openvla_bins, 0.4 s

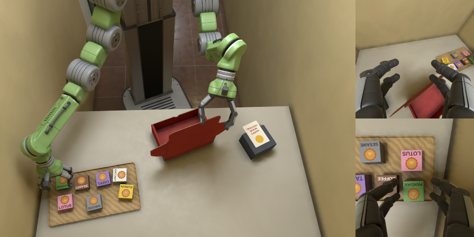R -489 264 1195, 2 68 73, -97 18 -14, 67, tips 18 -42 146, 18 42 147, -18 42 147, -18 -42 147. L 128 13 1000, -19 95 25, -98 -20 5, 68, tips 18 42 147, 18 -42 147, -18 -42 147, -18 42 147. Base. Camera 1288, 5 -43 -90

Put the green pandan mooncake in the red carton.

128 139 149 128 128 128 116 128 132 128 128 124 128 128 124 128 128 132 128 128 128 128 128 128 128 138 128 128 128 128 128 128 128 128 128 128 128 128 128 128 128
